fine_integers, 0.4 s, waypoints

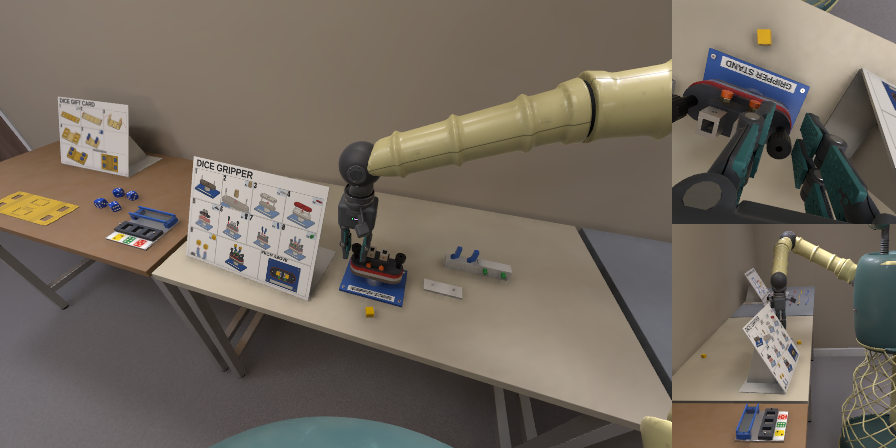R 598 -1 131, 0 0 -100, 15 99 0, 30. Base. Camera 135 7 605, 76 7 -65, 9 -100 0
59784,-61,13105,-2399,-31322,66,2991,0,0,0

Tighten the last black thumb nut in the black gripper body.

59776,-243,13118,-307,-31410,79,2994,-6,2,-2
